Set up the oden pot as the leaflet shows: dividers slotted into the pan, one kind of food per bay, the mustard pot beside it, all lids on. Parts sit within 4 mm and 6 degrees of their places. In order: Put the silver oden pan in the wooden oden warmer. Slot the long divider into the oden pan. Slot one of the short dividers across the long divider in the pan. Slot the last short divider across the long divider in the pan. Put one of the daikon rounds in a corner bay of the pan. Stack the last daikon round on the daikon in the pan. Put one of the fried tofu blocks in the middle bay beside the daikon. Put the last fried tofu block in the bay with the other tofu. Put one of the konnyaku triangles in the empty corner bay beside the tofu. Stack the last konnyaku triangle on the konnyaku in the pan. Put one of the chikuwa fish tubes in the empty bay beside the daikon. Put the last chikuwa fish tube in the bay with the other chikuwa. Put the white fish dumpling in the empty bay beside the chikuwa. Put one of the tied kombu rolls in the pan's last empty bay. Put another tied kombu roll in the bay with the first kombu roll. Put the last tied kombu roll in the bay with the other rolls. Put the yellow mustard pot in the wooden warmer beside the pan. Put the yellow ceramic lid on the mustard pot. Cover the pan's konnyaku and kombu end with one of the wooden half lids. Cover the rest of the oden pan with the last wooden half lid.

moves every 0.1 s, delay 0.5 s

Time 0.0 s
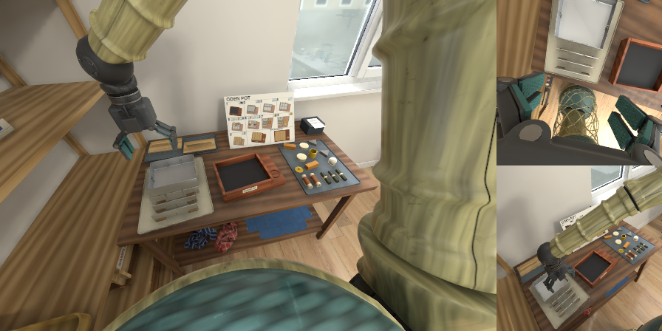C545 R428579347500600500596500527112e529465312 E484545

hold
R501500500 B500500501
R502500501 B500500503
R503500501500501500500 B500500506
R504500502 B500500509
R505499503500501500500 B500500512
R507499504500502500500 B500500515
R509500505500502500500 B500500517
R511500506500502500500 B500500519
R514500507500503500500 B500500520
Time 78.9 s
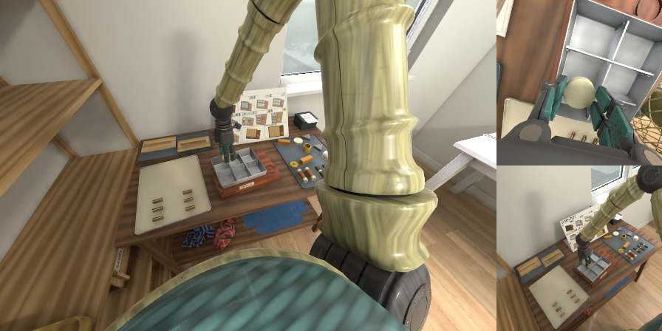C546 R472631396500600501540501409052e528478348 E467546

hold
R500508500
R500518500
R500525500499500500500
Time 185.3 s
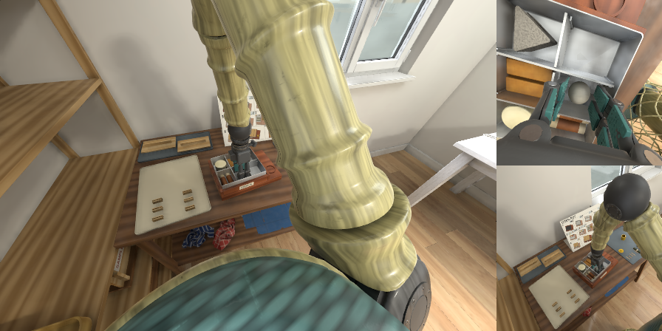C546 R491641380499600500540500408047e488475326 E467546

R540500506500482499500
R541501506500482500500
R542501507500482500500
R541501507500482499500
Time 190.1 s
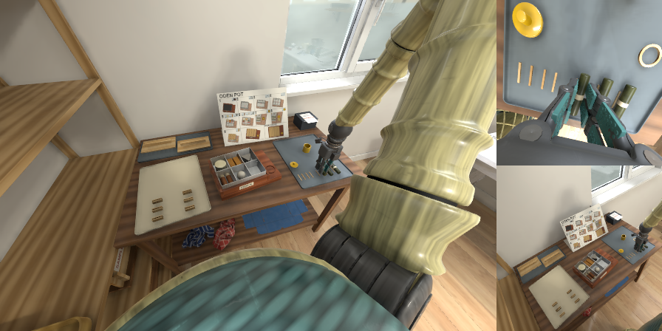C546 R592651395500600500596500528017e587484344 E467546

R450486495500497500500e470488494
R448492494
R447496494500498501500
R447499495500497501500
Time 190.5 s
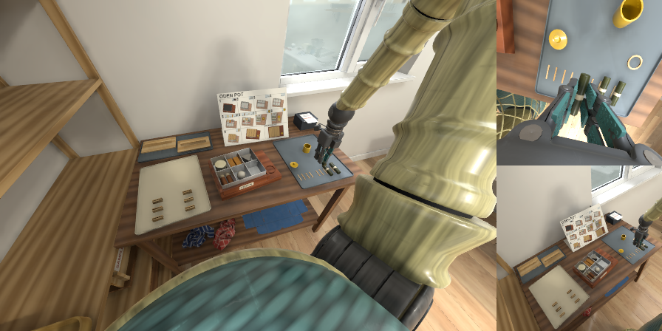C546 R583632394500600501595500530017e581472331 E467546

R447501495
R447502494499498501500
R446501494499497501500
R447501495500497501500
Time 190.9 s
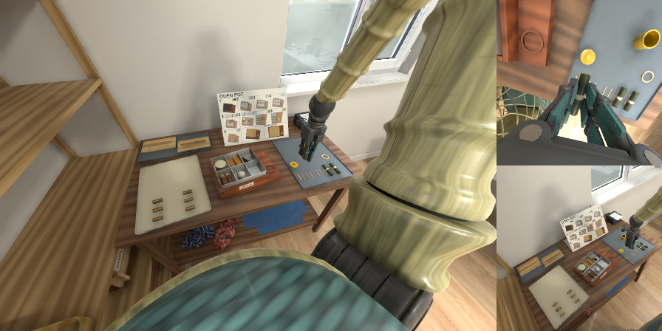C546 R562625392501600501594499533017e566466328 E467546

R447501495
R450505495500498501500
R456511495
R468516497
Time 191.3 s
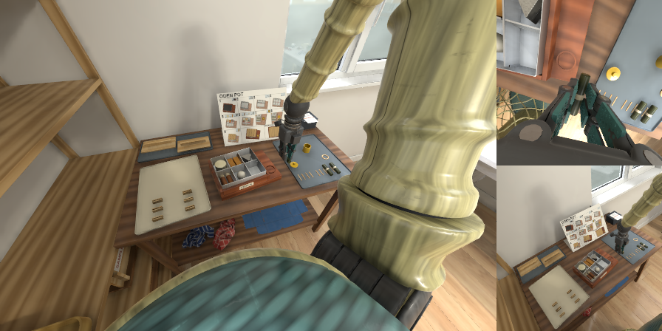C546 R538625390501600500593499537017e551464329 E467546

R483517499
R494513499
hold
R500501500
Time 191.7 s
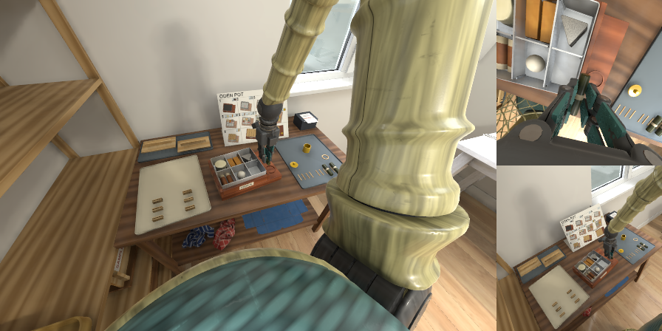C546 R515626388501600500592499540017e535465330 E467546

hold
R500500500
hold
hold
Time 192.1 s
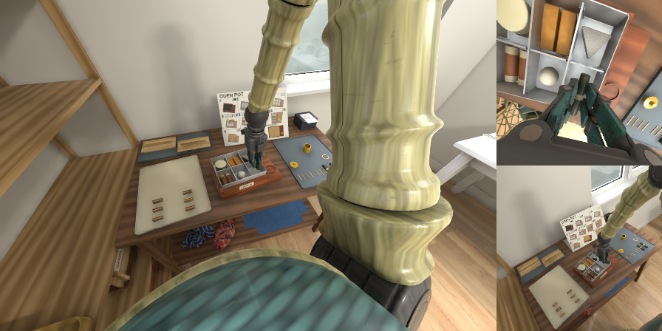C546 R506633387500600500591500541017e527468335 E467546

hold
R500500500
hold
hold
hold
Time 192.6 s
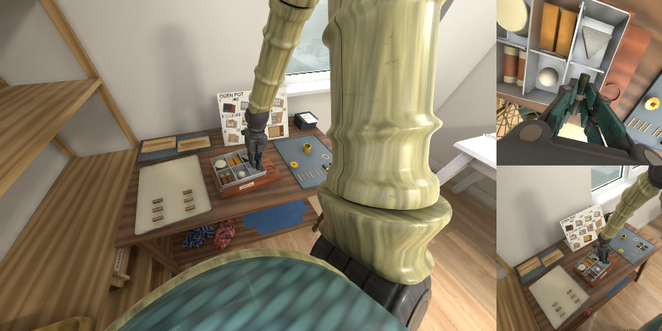C546 R506633387500600500591500540017e528469336 E467546

R500510500
R501520500
R500526500
R500526500501499500500
R500520499
R500513499
R500506500
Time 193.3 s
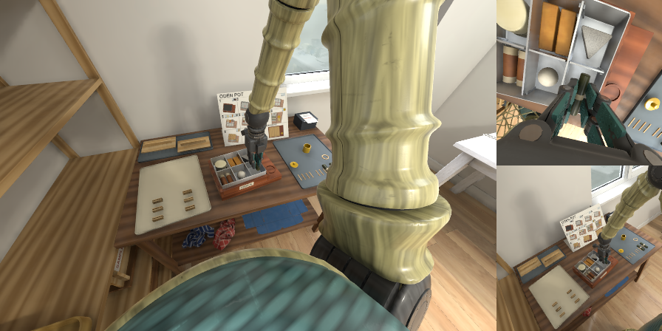C546 R506634387500600500591500540017e527470337 E467546

hold
hold
hold
R500500499500500500505
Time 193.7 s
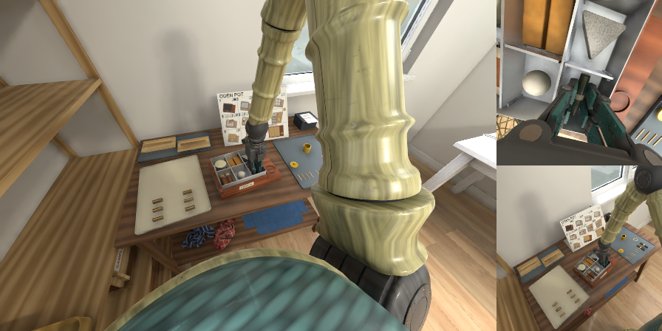C546 R507646387500600500591500541017e523476345 E467546

hold
hold
hold
R499498500
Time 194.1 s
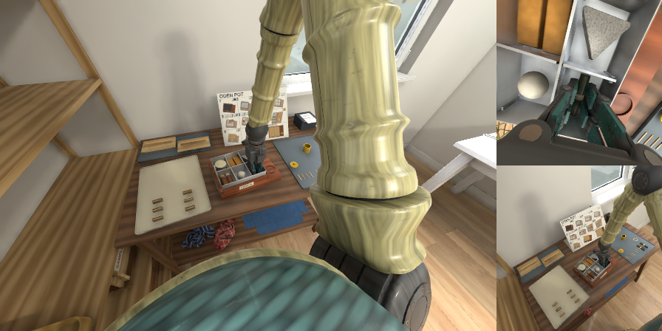C546 R507648387500600501591500541017e523477347 E467546

R499493500
R500486500
R500479499
R500475499
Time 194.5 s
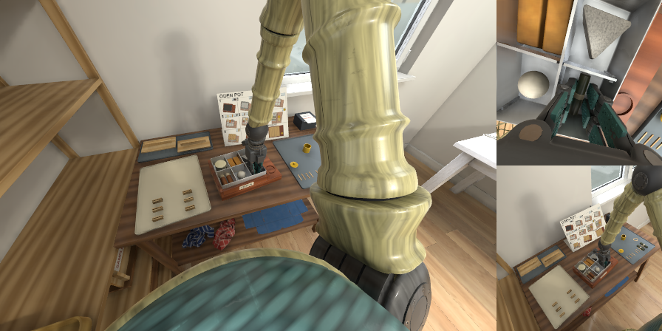C546 R507648387500600501591500541022e523477347 E467546

R500478500
R500484500
R500492500
hold
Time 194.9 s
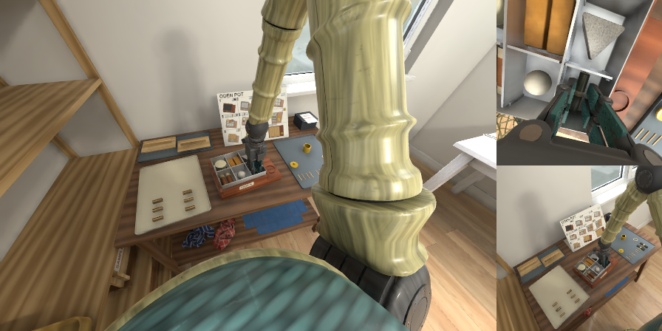C546 R507643387499600501591500541022e524475344 E467546

R500500500
hold
R500500500500500500540
R504500502500500500540
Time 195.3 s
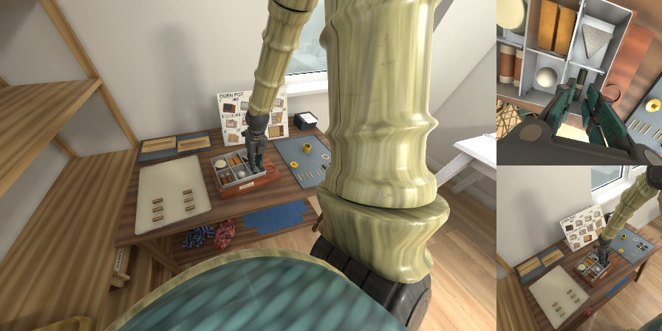C546 R507635387499600501591500541022e527469337 E467546

R508501504500500499540
R511503505500500500527
R512507506500500500500
R508519504
R502530501499501500500
R499528500
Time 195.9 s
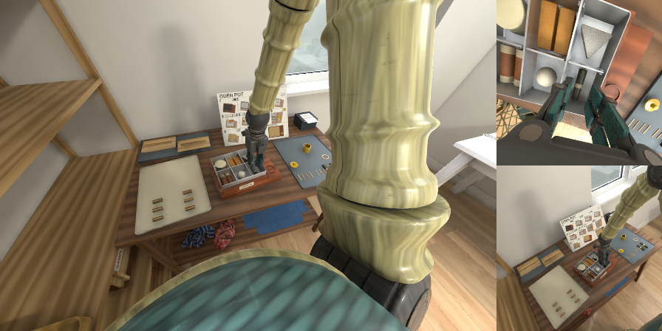C546 R507635387500600501591500541032e528469337 E467546

R500519500
R501509500
R502504500
R504501502
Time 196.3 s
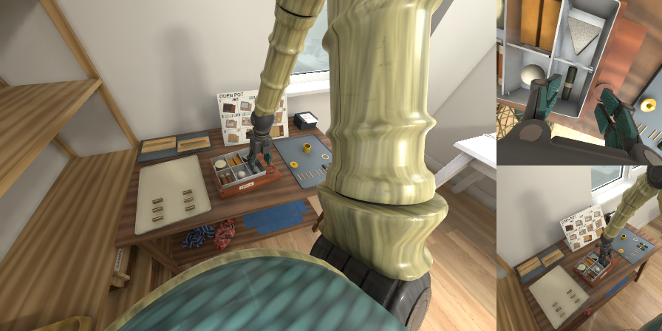C546 R512639390500600500591500541070e529472342 E467546

R507500503
R508499503
R508499503
R506500503
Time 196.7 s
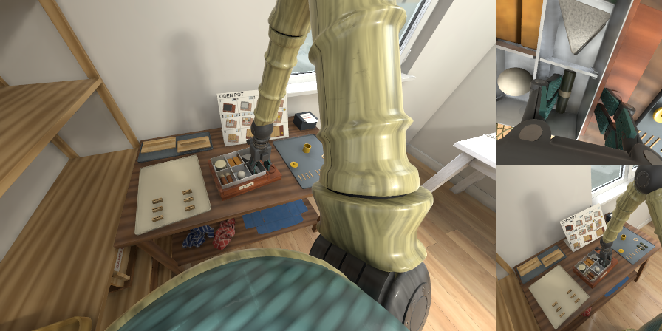C546 R512649390500600499591500541070e527479349 E467546

R505500502
hold
hold
R498499499
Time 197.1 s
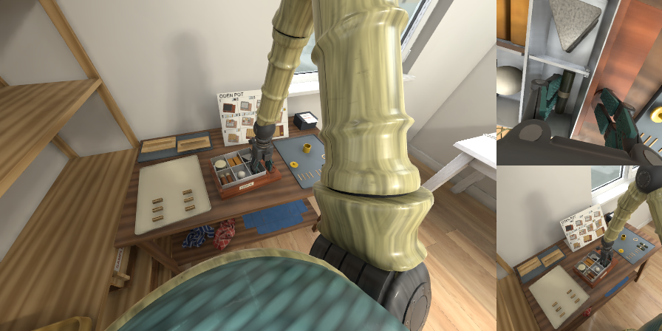C546 R515649391500600500591501540070e529479350 E467546

R497499498
hold
hold
hold
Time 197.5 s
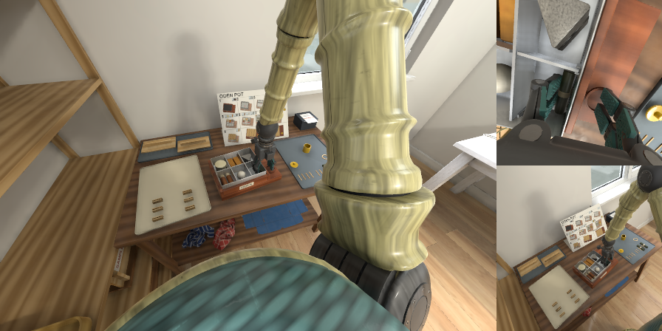C546 R517649392500600500591500540070e531479350 E467546

R500493500
R499484500
R500474499
R502467499
